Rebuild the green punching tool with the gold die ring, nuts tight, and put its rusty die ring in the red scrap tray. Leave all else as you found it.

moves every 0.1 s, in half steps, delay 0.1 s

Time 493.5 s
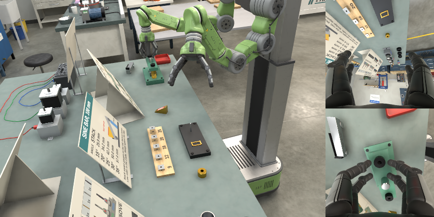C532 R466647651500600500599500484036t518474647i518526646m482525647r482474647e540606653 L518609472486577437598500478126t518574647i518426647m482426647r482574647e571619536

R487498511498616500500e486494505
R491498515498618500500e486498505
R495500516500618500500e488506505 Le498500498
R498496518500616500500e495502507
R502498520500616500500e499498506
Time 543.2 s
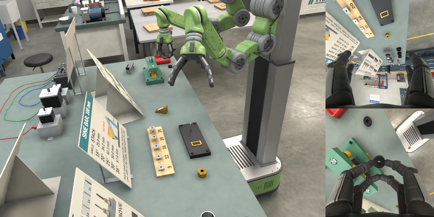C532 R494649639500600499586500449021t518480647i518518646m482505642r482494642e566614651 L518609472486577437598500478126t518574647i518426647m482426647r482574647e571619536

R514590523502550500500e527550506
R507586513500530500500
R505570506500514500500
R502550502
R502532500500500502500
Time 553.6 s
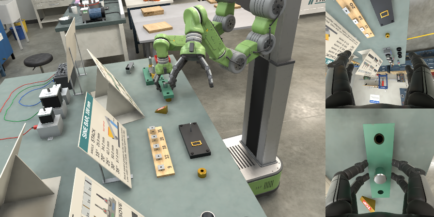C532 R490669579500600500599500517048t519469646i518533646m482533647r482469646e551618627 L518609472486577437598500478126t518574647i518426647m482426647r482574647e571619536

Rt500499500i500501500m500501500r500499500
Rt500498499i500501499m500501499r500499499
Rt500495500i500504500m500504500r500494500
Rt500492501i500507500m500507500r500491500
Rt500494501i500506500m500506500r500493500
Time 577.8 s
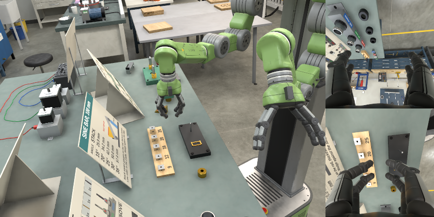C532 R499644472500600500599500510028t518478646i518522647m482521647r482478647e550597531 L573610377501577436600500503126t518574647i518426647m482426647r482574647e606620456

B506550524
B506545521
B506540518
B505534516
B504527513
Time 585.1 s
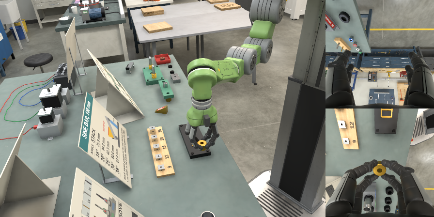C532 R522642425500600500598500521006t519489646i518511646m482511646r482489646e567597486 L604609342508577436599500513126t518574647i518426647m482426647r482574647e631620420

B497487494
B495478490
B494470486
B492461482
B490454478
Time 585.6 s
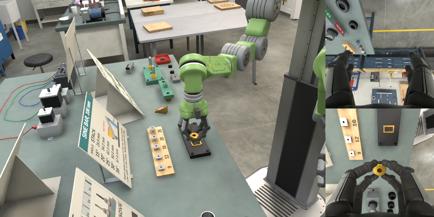C532 R515642439500600500598500518006t519489646i518511646m482511646r482489646e562597497 L594610353506577436600500510126t518574647i518426647m482426647r482574647e625620429

B489448475
B488443473
Ri501491496m501490496r501509496 B486438471
B485436470
B485434469
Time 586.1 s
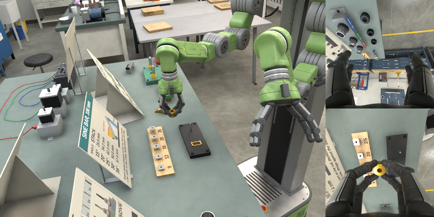C532 R497643482500600500600500508006t519489646i518511646m482510646r482489646e551597533 L566610389500577436600500500126t518574647i518426647m482426647r482574647e606620459

B485433468
B485434468
Ri501492496m501491496r501509496 B486437470
Ri501492496m501491496r501509496 B487439471
Ri501492496m501491496r501509496 B488444473
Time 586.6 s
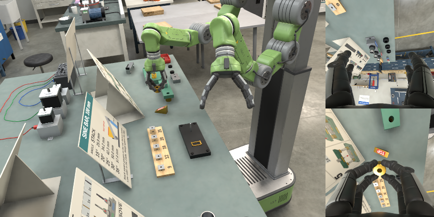C532 R481642535500600500600500496006t519489646i518511646m482510646r482489646e541597579 L539609434492576436599500488126t518574647i518426647m482426647r482574647e587620499

Ri501492497m501491497r501509497 B489450476
Ri501492497m501491497r501509497 B490456480
Ri501492497m501491497r501509497 B492463483
R504498496t499506497i501492497m501491496r501510496 B494471486
Ri501492497m501491496r501510496 B496480490
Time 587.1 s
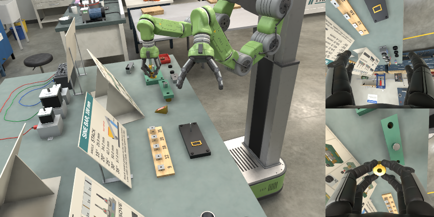C532 R474642573500600500599500488006t519489646i518511646m482510647r482489647e537597613 L524609467487576437598500480126t518574647i518426647m482426647r482574647e576620529

Ri501492497m501490496r501510496 B498489495
Rt499506498i501491497m502490496r502510496
Ri502491497m502490496r502510496
Ri502491497m502490496r502510496
Ri502492496m502491496r502510496
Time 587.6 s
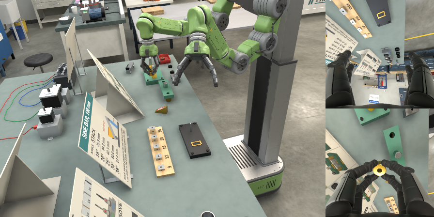C532 R473642578500600500599500486006t519489646i518511646m482510647r482489647e536597620 L522610471486577437598500479126t518574647i518426647m482426647r482574647e574620536

Ri502492496m502491496r502510496
Ri502492496m502490496r502510496
Ri502492497m502490496r502510496
Ri502492497m502491496r502510496
Ri502492497m502491496r502510496
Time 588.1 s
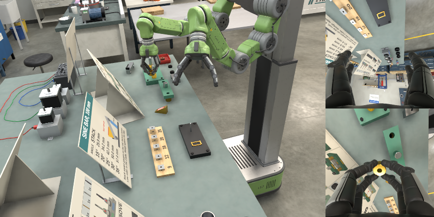C532 R473642578500600500599500486006t519489646i518511646m482510647r482489647e536597620 L522609472486577437598500478126t518574647i518426647m482426647r482574647e574620536

Ri502492497m502491496r502510496
R503498508i502492497m502490496r502510496
R502496520500498500500i502492497m502490496r502510496
R499496536500494500500i502492497m502490496r502510496
R499496558500492500500i502492497m502490496r502510496
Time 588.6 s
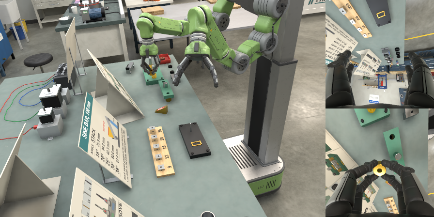C532 R473642580500600500599500488006t519489646i518511646m482510647r482489647e537597621 L522610471486577437598500479126t518574647i518426647m482426647r482574647e574620536

R497498581500490500500i502492497m502490496r502510496
R496498595500486500500i502491497m502490496r502510496
R497498601500484500500i502491497m502490496r502510496
R497498603502486500500i502491496m502490496r502510496
R495500605502486498500i502492496m502490496r502510496
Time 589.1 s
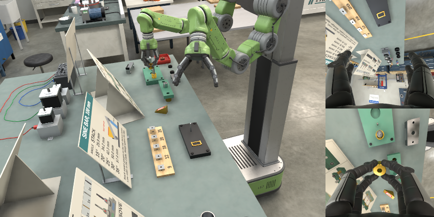C532 R472642603499600499600501499006t519489646i518511646m482510647r482489647e541599632 L522609472486577437598500479126t518574647i518426647m482426647r482574647e574620536

R495500605502486498500i502492496m502491496r502510496
R497504603502486500500i502492497m502491496r502510496
R497518597502486500500i502492497m502491496r502510496
R497538585500488500500i502492497m502491496r502510496
R498562564500490500500i502492497m502490496r502510496
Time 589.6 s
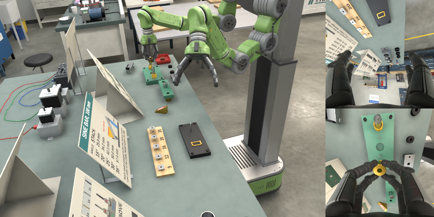C532 R470645630500600500599500512006t519489646i518511646m482511646r482489647e544600645 L522609472486577437598500479126t518574647i518426647m482426647r482574647e574620536

R500576542502494500500i502492497m502490496r502510496
R502574520i502492497m502490496r502509496
R503560506i502492497m502490496r502510496
R502538500i502492497m502491496r502510496
R504520500i502492497m502491496r502509496
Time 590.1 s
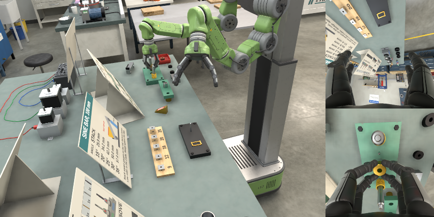C532 R470664638501600500599499516006t519489646i518511646m482511646r482489647e546611649 L522609472486577437598500479126t518574647i518426647m482426647r482574647e574620536

R504510500i502492497m502490496r502509496
R502504502i502492497m502490496r502509496
Ri502491496m502490496r502509496
Ri502491496m502490496r502509496
Ri502492496m502490496r502509496
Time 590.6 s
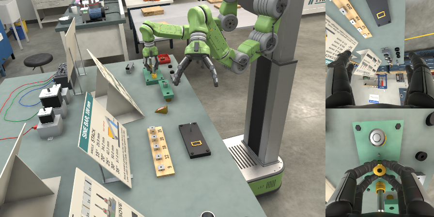C532 R470666638500600500599500516006t519489646i518511646m482511646r482489646e546612649 L522609472486577437598500479126t518574647i518426647m482426647r482574647e574620536

Ri502492497m502491496r502509496
Ri502492497m502491496r502509496
Ri502492497m503490496r503509496
R504498500i502492497m503490496r503509496
Ri503492497m503490496r503509496
R502498500i503492497m503491496r503509496
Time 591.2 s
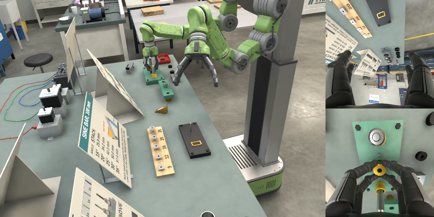C532 R470666638500600500599500516006t519489646i518511646m482511646r482489646e546613649 L522609472486577437598500479126t518574647i518426647m482426647r482574647e574620536

Ri503492497m503491496r503509496
R502498500i503491497m503490497r503509497
Ri503491497m503490497r503509497
Ri503491497m503490497r503509497
R500498502i503492497m503490496r503510496
R500500502i503492497m503490496r503510496
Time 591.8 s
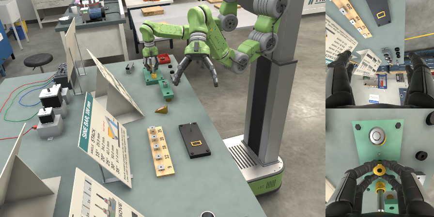C532 R470666638500600500599500516006t519489646i518511646m482510647r482489647e546613649 L522609472486577437598500479126t518574647i518426647m482426647r482574647e574620536

R502504502i503492497m503490496r503510496
R502510502i503492496m503490495r503510496
R502512500i503492496m503490495r503510496
R502512500i503492497m503490496r503510496
R502512502i503492497m503491496r503510496
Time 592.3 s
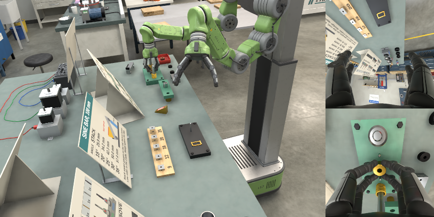C532 R470668638500600501599500516006t519489646i518511645m482510646r482489647e546613649 L522609472486577437598500479126t518574647i518426647m482426647r482574647e574620536

Ri503492497m503491496r503510496e498498500
Ri503492497m503490496r503510496
Ri503492497m503490496r503509496
Ri503492497m503490496r503509496
R502500502t499505498i502493498m502492497r502508497
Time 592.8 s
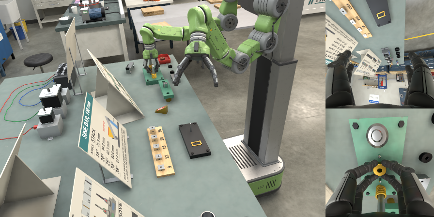C532 R470670638500600500599500516006t519489646i518511646m482511647r482489646e546614649 L522609472486577437598500479126t518574647i518426647m482426647r482574647e574620536

Rt500502499i501497499m501497499r501503499
Rt500499500i500501500m500501500r500499500
Rt500499500r500499500
Rt500498500i500502500m500502500r500498500
Rt500498500i500502500m500503500r500498500
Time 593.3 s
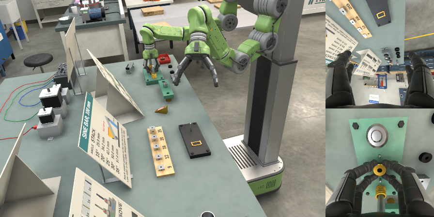C532 R470670638500600500599500516009t519487646i518513646m482512647r482488647e546614649 L522609472486577437598500479126t518574647i518426647m482426647r482574647e574620536

Rt500495500i500505500m500507500r500493500
Rt499491500i500510500m500511500r500489500
Rm500511500r500488500
Rt500496500i500504500m500510500r500490500
hold
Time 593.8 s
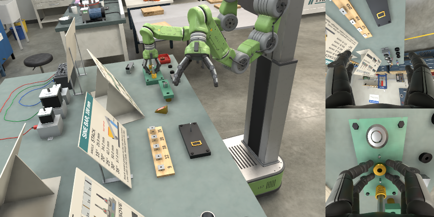C532 R470670638500600500599500516028t518478647i518522646m482522646r482478646e546614649 L522609472486577437598500479126t518574647i518426647m482426647r482574647e574620536

Rm500503500
Rt500504499i500494499m500493499r500506499
Rt500507498i500490497m500487497r500512497
Rr500512497
R502496500t500497501i500504501m500501501r500499501
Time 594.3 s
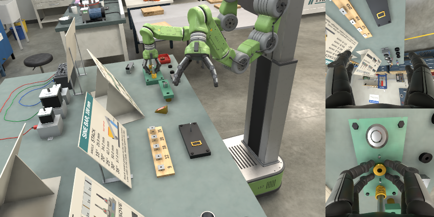C532 R470670638500600500599500516017t519483645i518516645m482518645r482482645e546614649 L522609472486577437598500479126t518574647i518426647m482426647r482574647e574620536

R502488500
R504476500t500494501i500508502m500507502
R508456499t500496500i500505501m500505501r500496501
R514440497
R531442489t500496500i500504500m500504500r500496500
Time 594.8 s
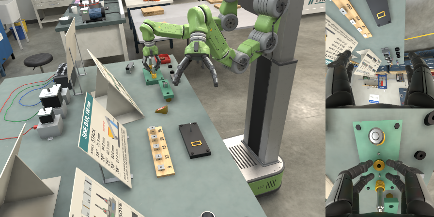C532 R471663638500600500599500516029t519477646i518522646m482522646r482478646e547612649 L522609472486577437598500479126t518574647i518426647m482426647r482574647e574620536

R553452481m500503500
R574472473t500496500i500505500m500505500r500495500
R589490466i500503500m500503500r500497500e566516498
R595500463t500495500i500505500m500505500r500494500e568534500 Le496500498
R593504466t500498500i500503500m500503500r500497500
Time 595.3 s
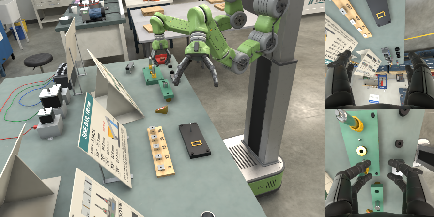C532 R488655631499600500599501516039t519472646i518528646m482527646r482473646e560610648 L522609472486577437598500479126t518574647i518426647m482426647r482574647e574620536

R580518471t500495500i500506500m500506500r500494500
R562534476500498498500t500498500i500503500m500503500r500497500
R539542487t500495500i500505500m500505500r500495500
R520536494
R508524499
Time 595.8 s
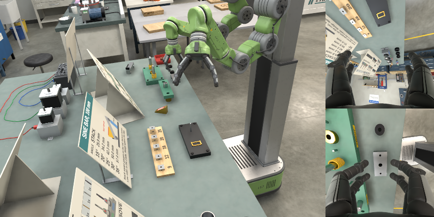C532 R505662624499600501599501517051t519466646i518534646m482533646r482466646e575618650 L522609472486577437598500479126t518574647i518426647m482426647r482574647e574620536

R504514500
hold
hold
R502498502
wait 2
R500506502
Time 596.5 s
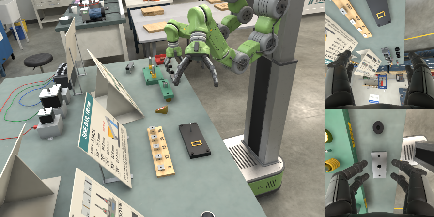C532 R505664624500600500599500517054t519465646i518535646m482535646r482465646e576621650 L522609472486577437598500479126t518574647i518426647m482426647r482574647e574620536

R500516502
R502530502
R502538502
R502534502
R502520502
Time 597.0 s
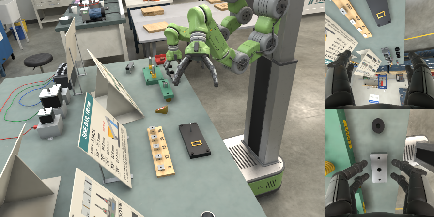C532 R505671624500600501599500517055t519465646i518535646m482535646r482465646e576624650 L522609472486577437598500479126t518574647i518426647m482426647r482574647e574620536

R502508502
hold
R502500502
Rt500502500i500498500m500498500r500502500
Rt500504500i500495500m500495500r500505500
Rt500504500
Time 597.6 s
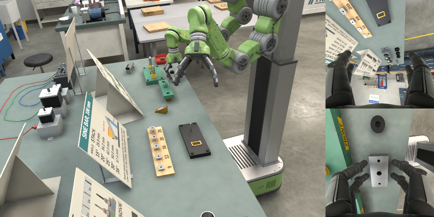C532 R505673624500600500599500517053t519466646i518535646m482534646r482465646e577625650 L522609472486577437598500479126t518574647i518426647m482426647r482574647e574620536

Rt500505500i500495500m500495500r500505500
Rt500504500i500495500m500495500r500505500
Rt500504500i500495500m500495500r500501500
Rt500499500i500495500m500495500r500499500
Rt500503499i500495499m500495499r500505499
Rt500513497i500483495m500483495r500519495
Rt500522493i500473489m500473489r500531489
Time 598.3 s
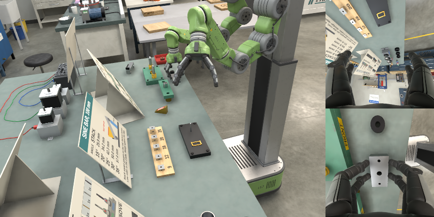C532 R505673624500600500599500517041t519470646i518527647m482527647r482470646e577625650 L522609472486577437598500479126t518574647i518426647m482426647r482574647e574620536

Rt500524492i500469487m500469487r500534487
Ri500469487
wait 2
R500488502
R496474502
R483450510e475480494
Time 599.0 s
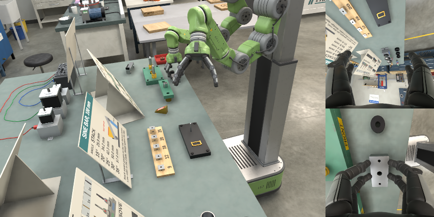C532 R505673624500600501599500517038t519473646i518526646m482526646r482472646e577625650 L522609472486577437598500479126t518574647i518426647m482426647r482574647e574620536

R467424517e459468492
R444406527
R427402535
R417410539
R413422542
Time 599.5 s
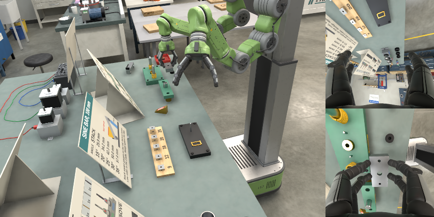C532 R493654630500600500599500517038t519473646i518526646m482526646r482472646e565614648 L522609472486577437598500479126t518574647i518426647m482426647r482574647e574620536

R417446541
R427468537
R446492527e448484505
R466512519e468498505
R487538509e492516503
